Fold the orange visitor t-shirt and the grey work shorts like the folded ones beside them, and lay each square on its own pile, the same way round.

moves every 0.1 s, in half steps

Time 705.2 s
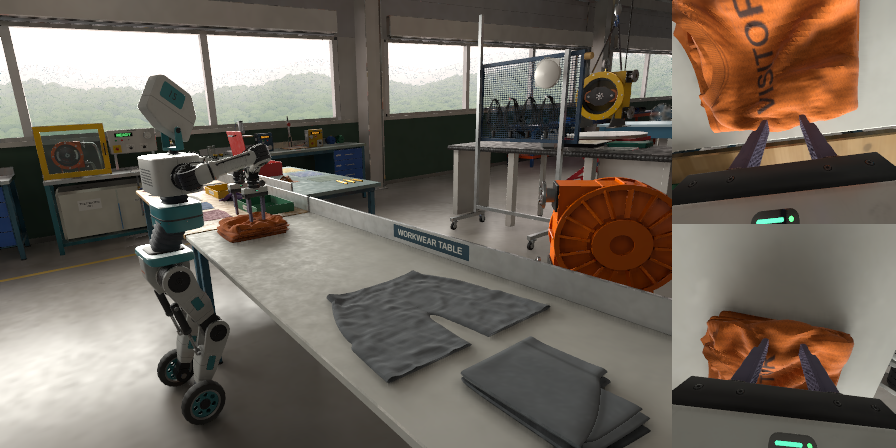C514 R389626796500600500415500447067e412537727 L360626845500600500415500447066e289552868

R501436504 L505434497
R503436507500500500513 L507436496500500500513e505470497
R504436509 L510438494e507468496
R504434511498500500512 L510438492500500500513e512466493
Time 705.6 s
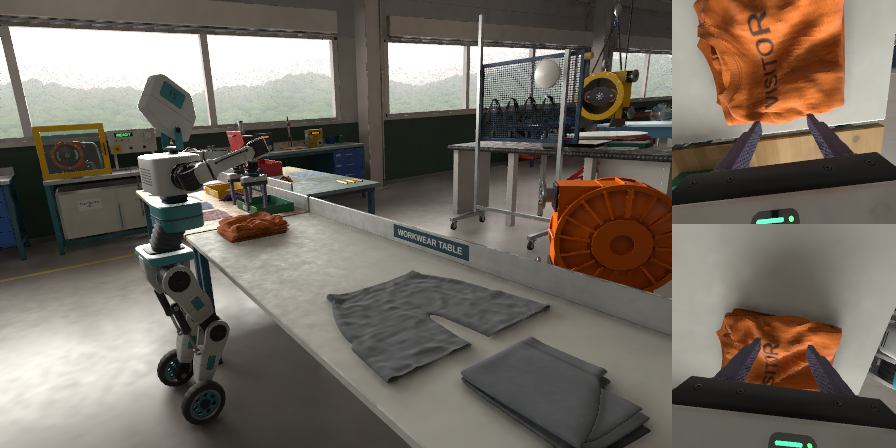C514 R390611797500600501415500447093e411530726 L362612844500600500415500447093e290546867

R503434513 L512440491e516472492
R503434515500500500511 L517440490500500500510
R505440515 L517446490
R505448515500500500503 L515456489500500500503
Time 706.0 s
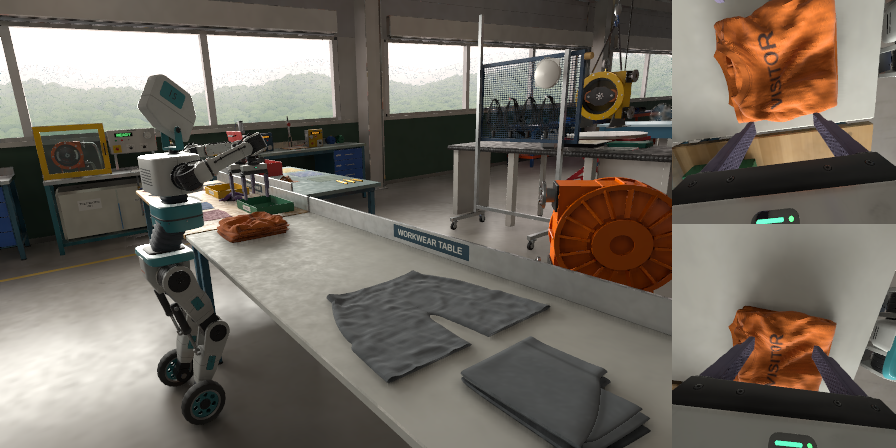C514 R391597800500600500415500447110e408524727 L365600842500600500415500447110e294540865

R504462511 L512468494
R503476507 L507482496
L503492497
R500498502
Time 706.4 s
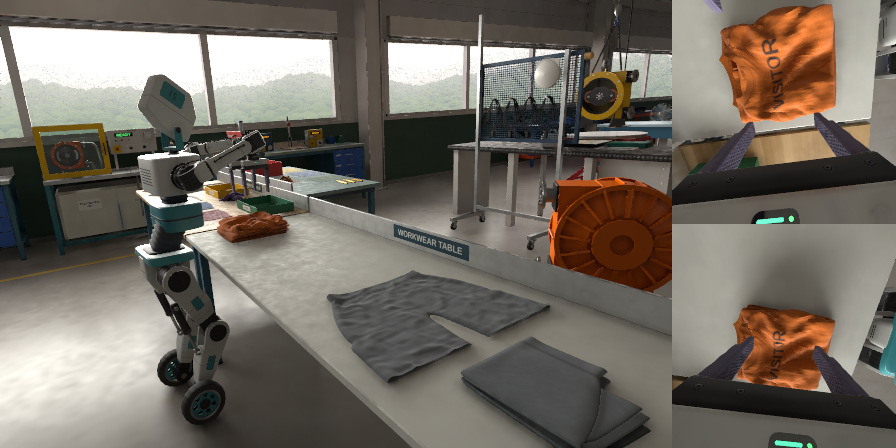C514 R391593802500600500415500447110e406522728 L366596841500600500415500447110e296538864

hold
R500500500 L500500502
hold
hold
R507502506502500500497 L507504504500500500496
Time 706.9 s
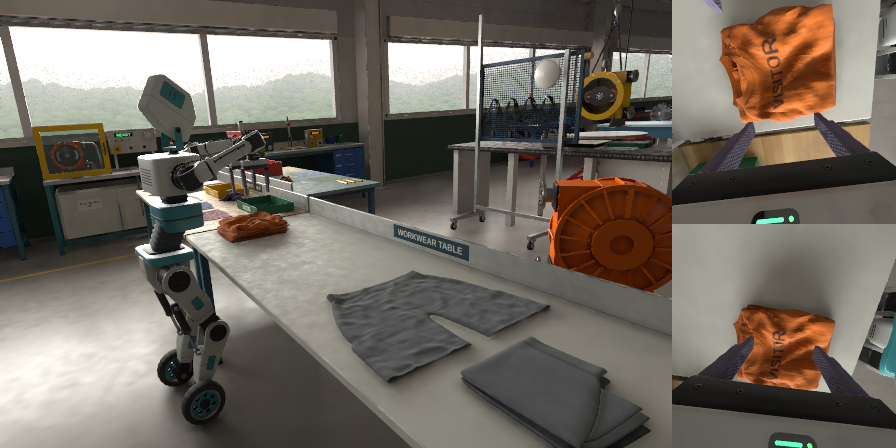C514 R391593802500600500415500447110e406522728 L366596841500600500415500447110e295538864

R516504512502500500489 L514508509498500500485
R528506521504500501500 L523514516497500497500
R538510529506500501476 L532520522497500495467
R549518538510500502500 L541530526496500493500
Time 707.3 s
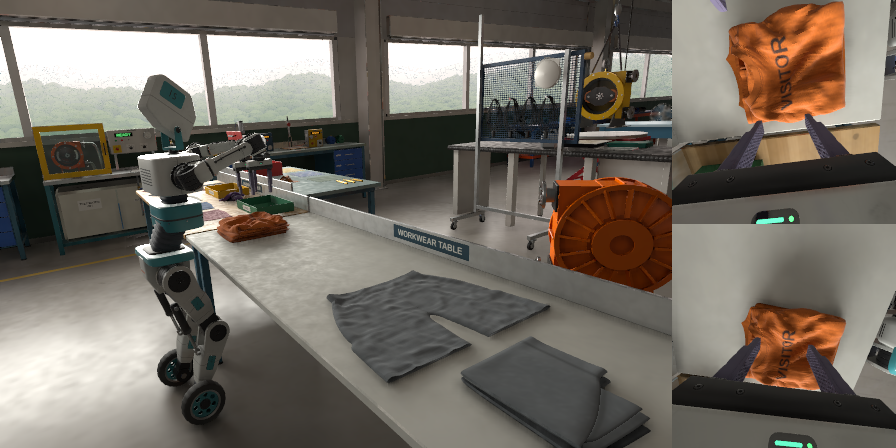C514 R398594807499600504415501447086e407525729 L372599845502600498415501447077e298540864

R555524544512498501487 L548536532494500492481e517516496
R555528544512498501500 L548540532494498492500
R548530540512500501487 L543540528496498491482
R541534534514500501500 L538544523496500491500
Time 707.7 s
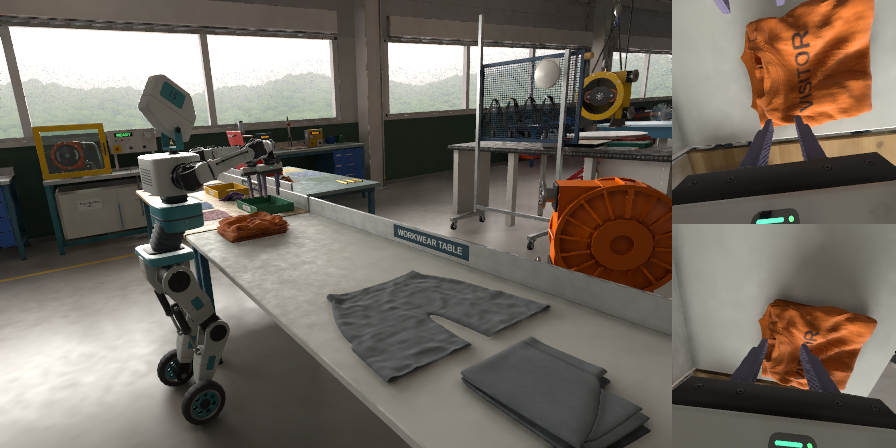C514 R409601816497599513415505447060e408532732 L382608851508599493416503446040e301545863

R536538531515500499487e508526500 L532544520494500490481
R528540523513500499500e508520494 L525546516494500490500
R516542518512500501500 L520548513494500492495
R507546512 L513550507497498495500
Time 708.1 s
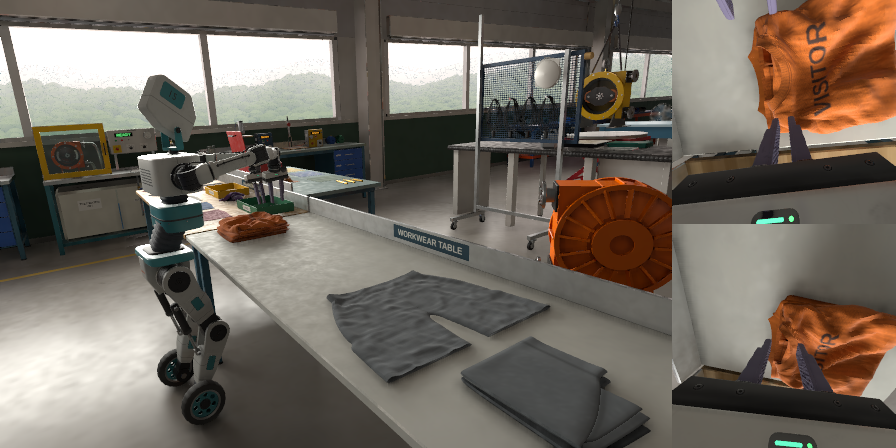C514 R414610821497598522415509447047e410537732 L387619855513598488416505446016e303551863

R504552507 L509550504499500498496
R501558506 L508552502500500498500
R501560506 L506554501
R501556504 L504548499
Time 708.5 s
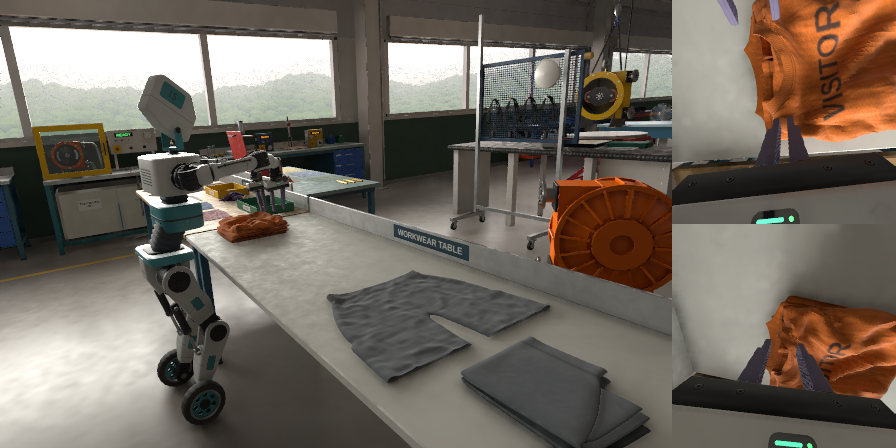C514 R414623822497598522415509447047e410544733 L389630855514598488416506446012e304557862

R500548502502500500500 L504540499500500500497e503510497
R500534502 L502528499
R500520500 L500516500
R500508500
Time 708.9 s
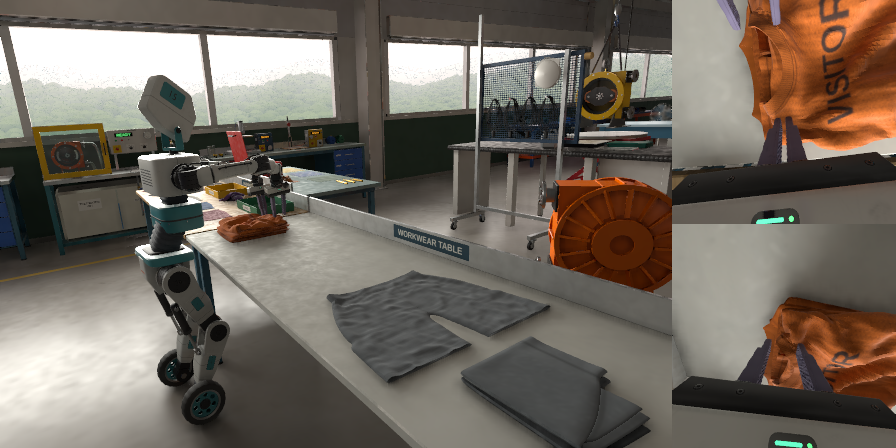C514 R414629823496597522415509447047e410548734 L389636855514598488416506446008e305559861

hold
R500500500
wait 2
L502502500
L502504499
L500506498
